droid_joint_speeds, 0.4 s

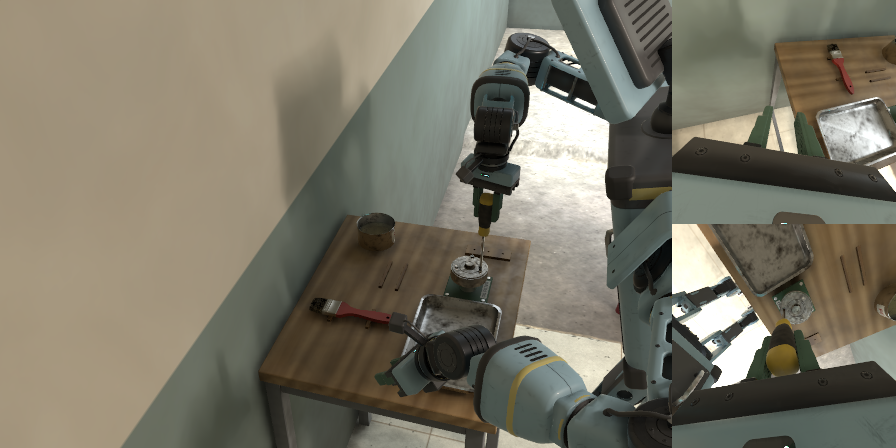R joints 116 28 -94 120 -79 86 17, 346 -73 230, 1 0 -100, 96 -27 1, 29. L joints 41 93 -40 128 -110 35 21, 437 367 179, 64 -30 -71, -42 -91 1, 31. Torso joints 494. Base. Camera 209 1133 1053, 30 -76 -57, -94 -33 -7

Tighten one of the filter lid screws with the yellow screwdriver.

[0.12, -0.04, -0.13, 0.00, 0.06, -0.12, 2.12, 0.99, 0.00, 0.00, 0.00, 0.00, 0.00, 0.00, 0.00, 0.72, 0.000, 0.000, 0.000, 0.000]
